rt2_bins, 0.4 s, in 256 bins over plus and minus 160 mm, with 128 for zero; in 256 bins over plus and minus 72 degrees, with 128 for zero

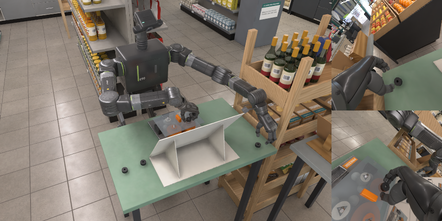R 449 71 100, 0 -1 -100, -1 100 -1, 33, tips 15 23 124, 24 71 125, 7 71 125, -10 40 66, -21 39 59. L 728 350 67, 0 0 -100, -99 -13 0, 45, tips 15 -17 124, 23 -76 126, 6 -77 126, -10 -40 66, -22 -39 60. Base. Camera 1319 -508 992, -70 35 -63, 46 89 -1

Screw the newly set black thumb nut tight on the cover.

0 129 128 128 128 128 207 184 128 131 128 128 125 127 128 124 128 128 128 128 128 128 128 128 128 128 128 128 128 137 128 128 128 128 128 128 128 128 128 128 128 128 128 128 128 128 128 128
